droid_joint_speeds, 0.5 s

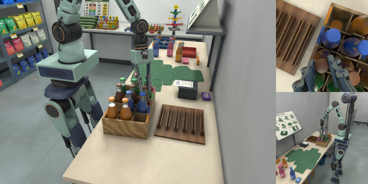R joints 16 22 19 129 -38 28 84, 433 -41 184, 14 -17 -98, -76 -65 0, 28. Torso joints 443. Base. Camera 617 -853 655, -22 83 -52, 97 26 0

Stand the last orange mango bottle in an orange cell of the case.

[0.04, -0.05, 0.04, 0.00, 0.06, 0.04, -0.06, 0.68, 0.000, 0.000, 0.000, 0.000]
